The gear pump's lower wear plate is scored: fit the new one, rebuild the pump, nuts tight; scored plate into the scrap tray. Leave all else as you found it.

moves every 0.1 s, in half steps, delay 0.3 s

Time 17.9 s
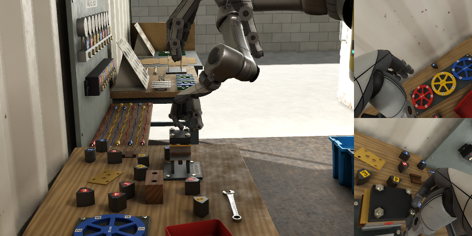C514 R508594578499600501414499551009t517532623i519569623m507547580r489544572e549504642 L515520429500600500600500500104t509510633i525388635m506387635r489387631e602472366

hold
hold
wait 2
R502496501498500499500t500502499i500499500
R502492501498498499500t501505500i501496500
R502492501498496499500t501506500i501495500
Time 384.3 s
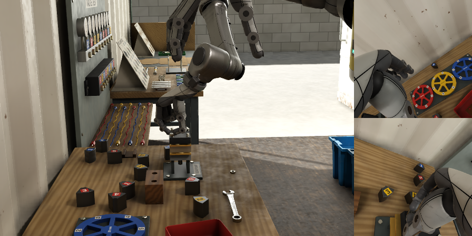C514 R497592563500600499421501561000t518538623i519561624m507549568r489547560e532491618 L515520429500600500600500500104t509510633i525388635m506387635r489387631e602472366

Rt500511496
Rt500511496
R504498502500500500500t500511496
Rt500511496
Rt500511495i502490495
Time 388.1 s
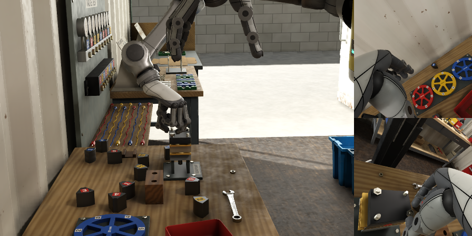C514 R497592563499600499588501453009t517532623i518569624m507547580r489543571e531492615 L515520429500600500600500500104t509510633i525388635m506387635r489387631e602472366

R504498502503382499500
R504498502504382500500
R502502501504382502500e494462443
R502504501502392501500
R504504502500410500500
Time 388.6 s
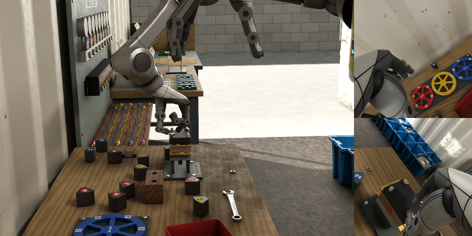C514 R497591563500600499584500554009t517532623i518569624m507547580r489543571e524491595 L515520429500600500600500500104t509510633i525388635m506387635r489387631e602472366

R503502503500442500500
R501500503502476501500
R502498501
hold
hold
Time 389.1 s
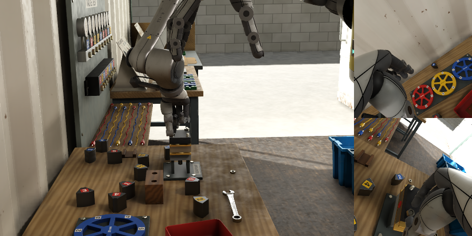C514 R497593563500600499523501597009t517532623i518569624m507547580r489543571e523482587 L515520429500600500600500500104t509510633i525388635m506387635r489387631e602472366

hold
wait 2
R503498503
hold
hold
R502498501500502500500t500502499i500499500
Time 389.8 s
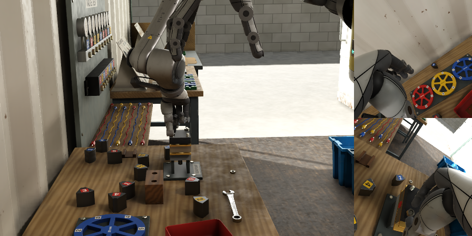C514 R497592563500600500523500597009t517532623i518569624m507547580r489543571e523481587 L515520429500600500600500500104t509510633i525388635m506387635r489387631e602472366

R502498501498506499500t501506499i501496500
R502500501498508499500t501506500i501495500
R501500503500508500500i501495500
R501500503500510500500t501504500i500495500
R504500502500516500500t501505500i500495500
R504502502500542500500t500501500i500499500e497518501
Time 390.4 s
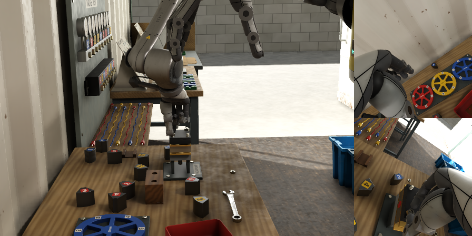C514 R497592562500600500528500596001t518538622i519564624m507547580r489543571e523482587 L515520429500600500600500500104t509510633i525388635m506387635r489387631e602472366

R502502501500570500500t501505498i501496497m500500499r500500499
R501504503500594500500m500500497r500500497
R501504503499610502500t501506498i501494498
R501502503499618502500t500505499m500500497r500500497
R501502503498620499500m500501497r500501498
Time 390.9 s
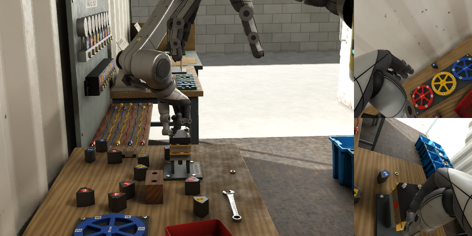C514 R497593562500600500562500579000t518539622i519563623m507547580r489543571e523486588 L515520429500600500600500500104t509510633i525388635m506387635r489387631e602472366

R500504504498620499500e519528571
R500504504497620501500
R502504505499620502500
R502504505497620501500
R502504505498622499500
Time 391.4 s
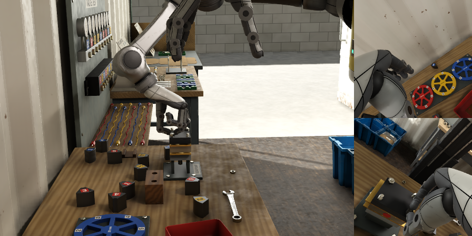C514 R497592562500600501599500485000t518539622i519562624m507548575r489544567e525495603 L515520429500600500600500500104t509510633i525388635m506387635r489387631e602472366

R504504506498622499500e556490592
R504504506497620501500
R505504504497620501500
R505504504497620501500
R506504502497620501500
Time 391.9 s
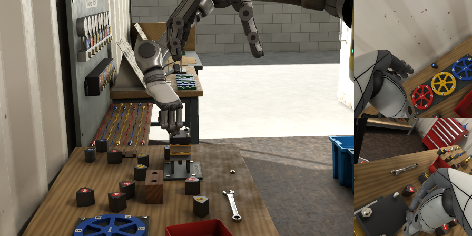C514 R496592562500600501522501403000t518539622i519562624m507548575r489544567e540492631 L515520429500600500600500500104t509510633i525388635m506387635r489387631e602471366

R506504501499620502500
R504502500499620502500e487466475
R503502499499620502500e488512488
R506504502500620500500t501508498i500497499r500500499e487560499
R507506503503620499500t501509497i500499499
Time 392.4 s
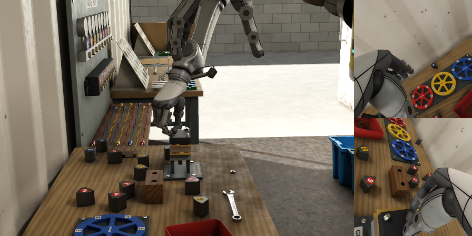C514 R496592563500600499424500435000t518538623i519561623m507548575r489544567e546482635 L515520429500600500600500500104t509510633i525388635m506387635r489387631e602472366

R508506501503620499500i500498499
R504504500502620501500t501507498e439534419
R504502500502618501500
R504500500504606500500e450524418
R504500500503586499500
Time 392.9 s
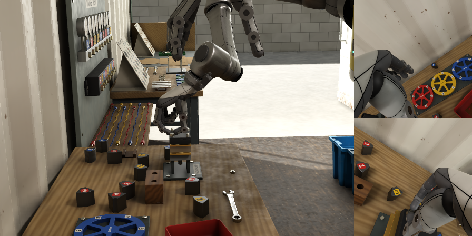C514 R497593563500600499407501537000t518539622i519562623m507548575r489544566e537493627 L515520429500600500600500500104t509510633i525388635m506387635r489387631e602472366

R503500499503550499500
R502500501502520501500t501507498i501495498
Rt501507497i501494497m500500499
hold
Rt501506498m500500499r500500499
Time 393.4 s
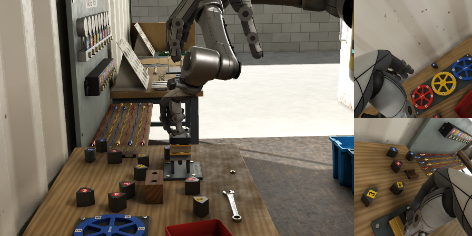C514 R497592563500600500445501584000t518540623i519562624m507548575r489544566e530496615 L515520429500600500600500500104t509510633i525388635m506387635r489387631e602472366

R502500501500502500500t500502499i500498499
R502500501500504500500t500499500i500501500m500500501r500500501
R502500501500502500500r500500501
R502500501500496500500t500498500i500501500
R502498501500490500500i500502500
R503494503500484500500t499497500i499504500
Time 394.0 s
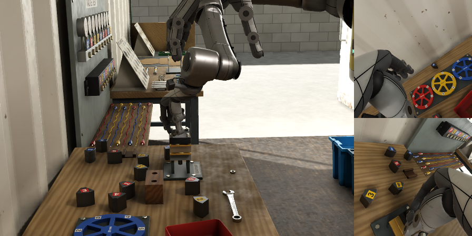C514 R497593563500600500447500585000t518539622i519563624m507548574r489544566e530497614 L515520429500600500600500500104t509510633i525388635m506387635r489387631e602472366

R501492503500460500500t499494500i499506500m500500502r500500501e511482520
R501492503500432500500t499495500i499504500r500499503e523478543
R501494503498408499500i500502500m499500502r500499504e538478564
R502496505498392499500m499500502
R503498503497384501500m500500502r500500502e559480582
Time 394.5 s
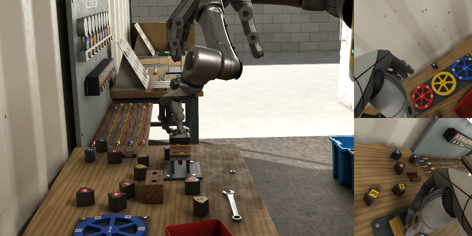C514 R497592562500600501430500571007t517534622i518568624m507548576r489544567e532494619 L515520429500600500600500500104t509510633i525388635m506387635r489387631e602472366

R503500503497382501500m500500502
R501498503497382501500m500500502r500500501e551476554
R501498503497382501500
R501496503498384499500
R499498502498384499500m500500501
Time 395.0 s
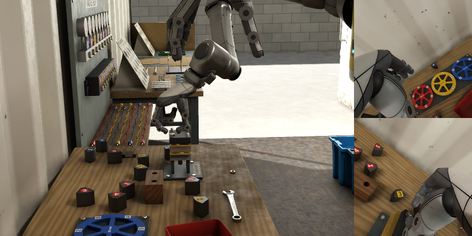C514 R497592563501600501402501481010t517532622i518569624m507547579r489543571e546488637 L515520429500600500600500500104t509510633i525388635m506387635r489387631e602472366

R500496500498382499500
R500496500498382499500e461494453
R501496498498384499500e457524453
R502500501499384497500e452546449
R503500503502384496500e448552439
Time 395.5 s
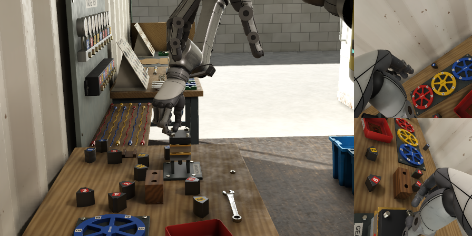C514 R497591562499600501469500405010t517532622i518569624m507547580r489543571e544482633 L515520429500600500600500500104t509510633i525388635m506387635r489387631e602472366

R503498503502384496500
R502498501501384498500
R503498497503384499500
R503498497503384499500
R503496497503384499500e464514411
